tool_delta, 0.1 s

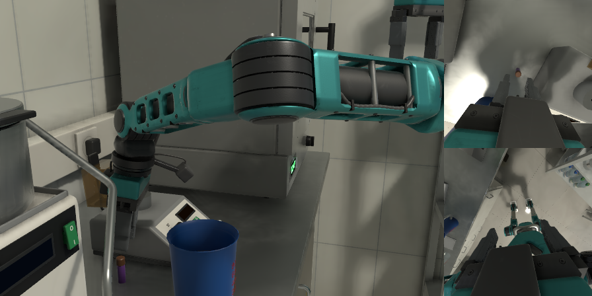R 396 47 913, 0 100 0, 89 0 46, 94. L -173 345 687, -18 98 1, 5 0 100, 34. Camera 433, 0 26 97, 100 0 0

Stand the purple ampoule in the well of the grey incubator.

R500500500 L500500500500500499500
